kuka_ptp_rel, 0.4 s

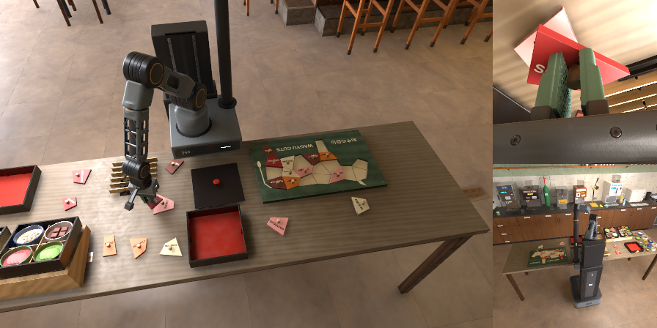R joints 35 33 123 -1 24 -17, 364 -211 78, -1 0 -100, -30 -96 0, 12. Torso joints 564. Base. Camera 1135 41 1148, -63 11 -77, 18 98 0

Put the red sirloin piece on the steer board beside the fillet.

PTP_REL {A1 -18.03, A2 -4.70, A3 10.60, A4 -0.22, A5 -6.10, A6 8.76}
GRIP(0.0)
